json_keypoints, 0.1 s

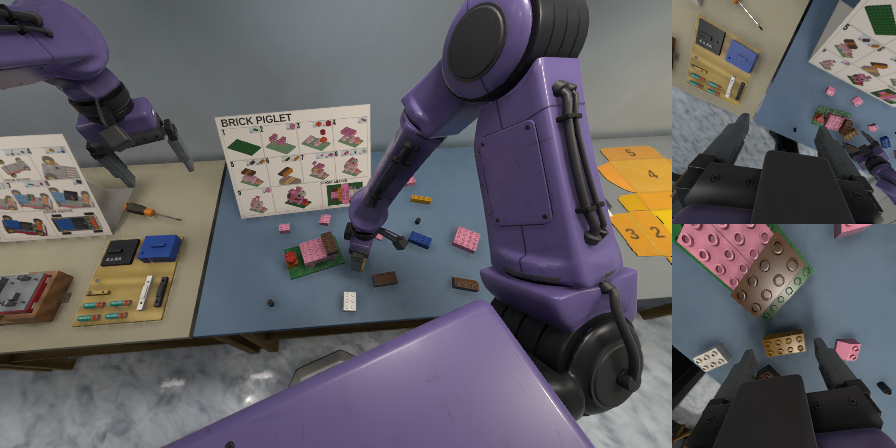R 382 -210 51, 0 0 -100, 77 -64 0, 82. L 560 145 339, 0 0 -100, 0 -100 0, 94. Base. Camera 114 -27 695, 50 -21 -84, -38 -92 0
{"right": {"points": [382.1, -210.2, 170.8, 342.5, -177.4, 50.9, 421.3, -242.8, 50.7]}, "left": {"points": [560.2, 145.5, 459.3, 560.3, 88.5, 339.3, 560.2, 202.5, 339.3]}, "base": [0.0, 0.0, 0.000]}

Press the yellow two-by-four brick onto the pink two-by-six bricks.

{"right": {"points": [382.7, -209.3, 146.6, 343.1, -176.6, 26.7, 421.8, -241.9, 26.6]}}
